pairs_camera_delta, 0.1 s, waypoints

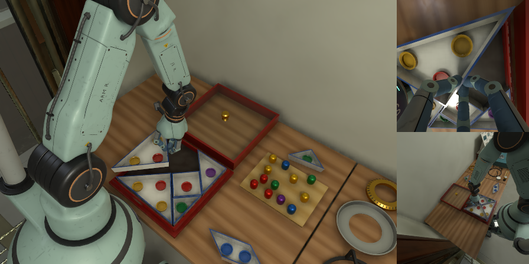R -99 53 1065, -19 66 72, 97 3 22, 0, tips 0 -9 146, 5 4 146, -5 4 146. Base. Camera 920, -1 -66 -75

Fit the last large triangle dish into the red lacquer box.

position x=+6 y=+7 z=+5 rotation rx=-0.5 ry=+0.8 rz=+1.4 grip=+35 thumb thumb_x=+0 thumb_y=+27 thumb_z=-19 index index_x=-31 index_y=-19 index_z=-30 middle middle_x=+30 middle_y=-19 middle_z=-29 | base forward=+1 left=+0 turn_left=+0.0
